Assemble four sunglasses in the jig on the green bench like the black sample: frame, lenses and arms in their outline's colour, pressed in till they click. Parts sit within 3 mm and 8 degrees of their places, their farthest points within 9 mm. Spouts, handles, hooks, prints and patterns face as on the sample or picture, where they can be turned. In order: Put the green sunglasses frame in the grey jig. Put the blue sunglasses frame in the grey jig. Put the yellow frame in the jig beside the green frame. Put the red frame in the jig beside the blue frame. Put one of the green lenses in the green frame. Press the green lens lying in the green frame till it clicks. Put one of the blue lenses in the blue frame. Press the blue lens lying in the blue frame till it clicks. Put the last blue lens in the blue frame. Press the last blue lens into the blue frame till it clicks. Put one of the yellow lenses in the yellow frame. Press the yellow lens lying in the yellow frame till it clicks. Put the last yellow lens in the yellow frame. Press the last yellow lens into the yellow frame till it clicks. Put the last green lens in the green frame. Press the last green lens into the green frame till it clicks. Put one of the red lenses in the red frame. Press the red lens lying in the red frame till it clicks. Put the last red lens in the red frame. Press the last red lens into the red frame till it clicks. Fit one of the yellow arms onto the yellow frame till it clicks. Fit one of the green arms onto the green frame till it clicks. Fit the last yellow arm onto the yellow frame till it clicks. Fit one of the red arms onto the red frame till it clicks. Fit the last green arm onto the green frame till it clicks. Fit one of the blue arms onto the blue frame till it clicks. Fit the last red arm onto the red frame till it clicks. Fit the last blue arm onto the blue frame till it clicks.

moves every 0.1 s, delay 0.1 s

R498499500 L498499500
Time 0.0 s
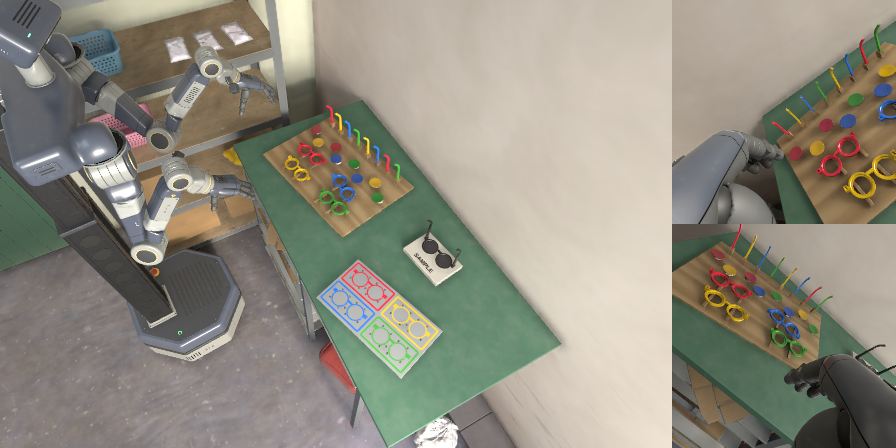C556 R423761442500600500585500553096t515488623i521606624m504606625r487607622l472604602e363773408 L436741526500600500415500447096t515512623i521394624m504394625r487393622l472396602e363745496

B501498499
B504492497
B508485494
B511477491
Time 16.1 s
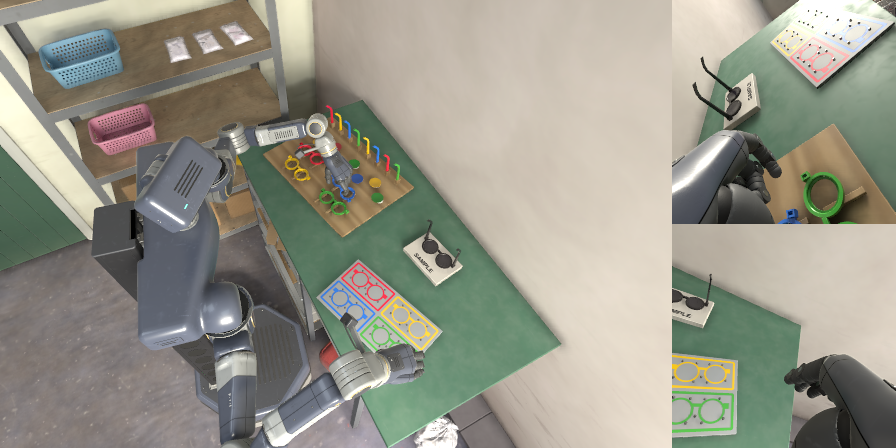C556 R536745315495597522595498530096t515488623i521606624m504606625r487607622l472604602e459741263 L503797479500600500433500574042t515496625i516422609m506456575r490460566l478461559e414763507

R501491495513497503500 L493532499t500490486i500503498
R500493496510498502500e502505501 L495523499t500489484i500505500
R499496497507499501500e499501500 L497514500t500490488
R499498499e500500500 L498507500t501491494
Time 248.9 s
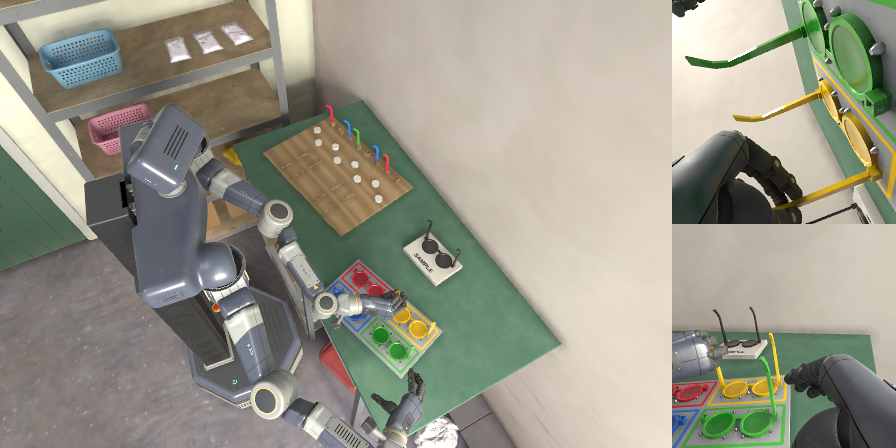C556 R542790312480566573586476546096t515488623i521606624m504606625r487607622l472604602e467764302 L551794377568527568428507569002t515463625i524447626m506445625r491459563l479460557e458762428

L497499504503511503500t508455471i493523488m498521486r499500497l500500498
L497499503504510503500t508455469i493525486m497522485
L498501502503506502500t507455469i492526486m496523485r500499497l501499498
L498503501t507455470l501499498
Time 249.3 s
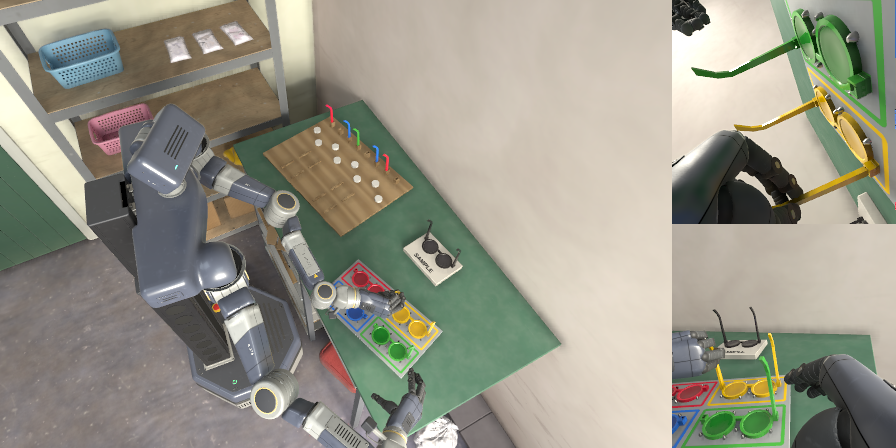C556 R543790312480566573586476546096t515488623i521606624m504606625r487607622l472604602e467764302 L551794378577527558439500580000t516460624i524447626m507447624r490459560l478460555e461765438

L498505501r500499497l501499498
L499507501l500500498
L499507502
L498509501r500499498l500499498
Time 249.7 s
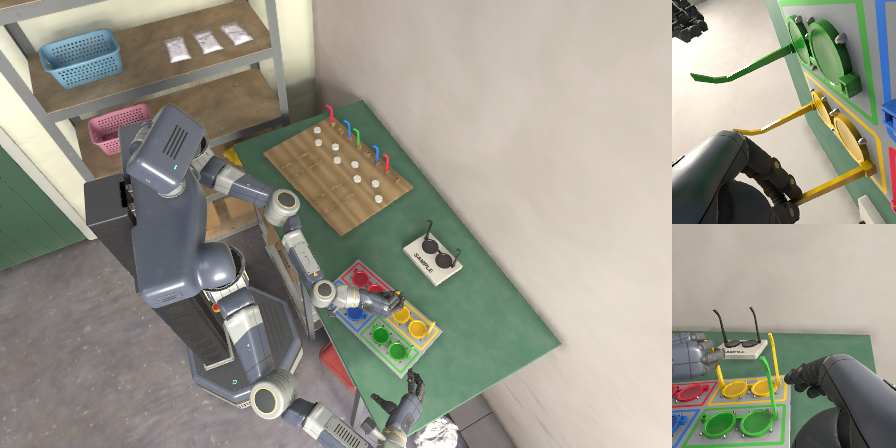C556 R542790312480566573586475546096t515488623i521606624m504606625r487607622l472604602e467764302 L551794378577526558440500580000t514460624i524447626m506447624r490458557l479459552e461765438

hold
L499508501
L499504501
L498500501
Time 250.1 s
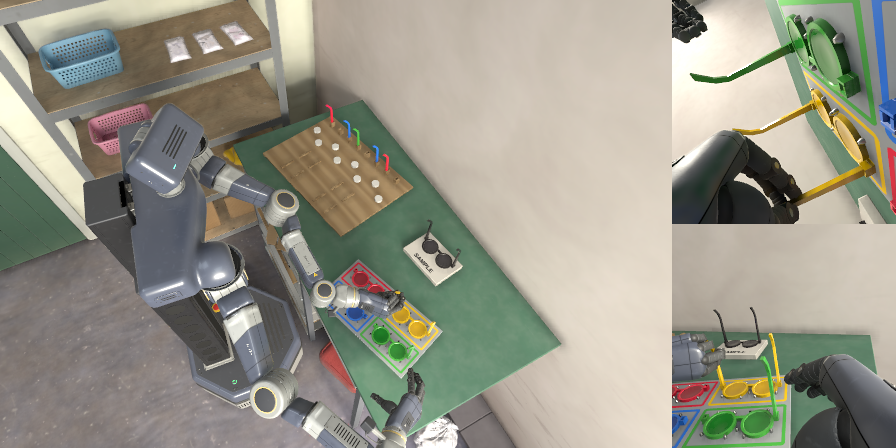C556 R542790312480566573586476546096t515488623i521606624m504606625r487607622l472604602e467764302 L551794378577526558440500580000t514460624i524447626m506447624r490458556l478458551e461765438

L498497501
L499496501
L498496501
hold
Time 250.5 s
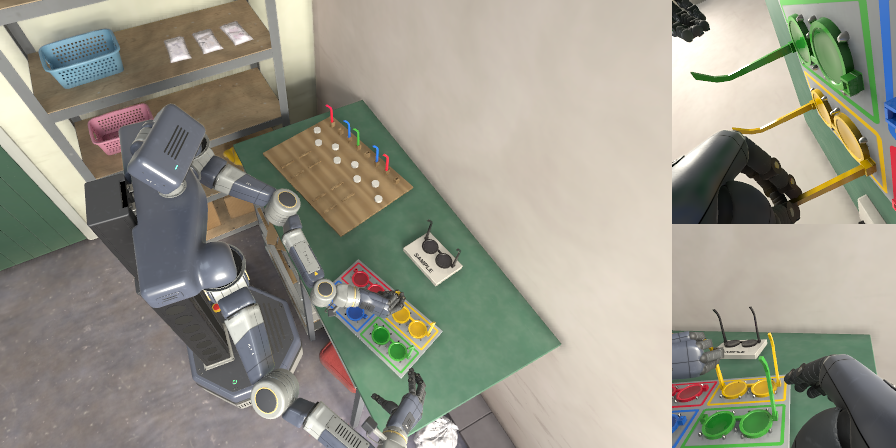C556 R543790312480566573586476546096t515488623i521606624m504606625r487607622l472604602e467764302 L551794378577527558440500580000t515460624i524447626m506447624r490458556l478458551e461765439

hold
hold
hold
hold
L500499501498499500500
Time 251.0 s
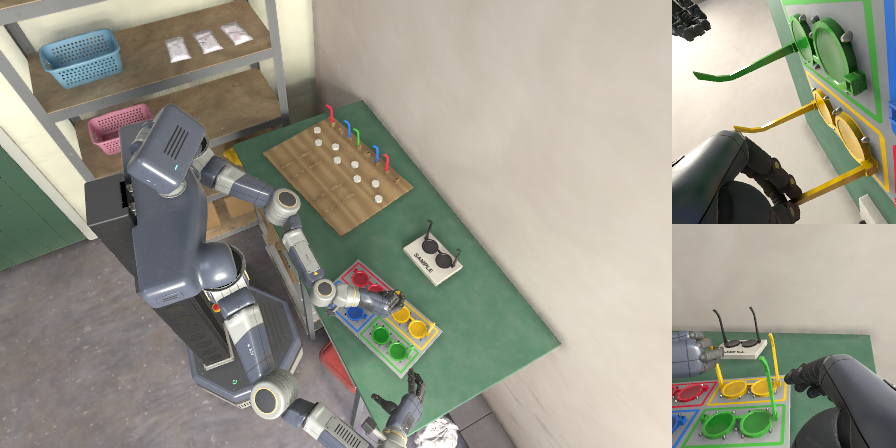C556 R543790312480566573586476546096t515488623i521606624m504606625r487607622l472604602e467764302 L551793378577527558440500580000t515460624i524447626m506447624r490458556l478458551e461765439

L500500502497499501500t505465481i495521490m499518489r500499500
L499500501498499501500t502487495i498507497m500506497r500499500
L499500501t500501500i500499500m500499500r500501500
Lt500502500i501498500m500498500r500501500
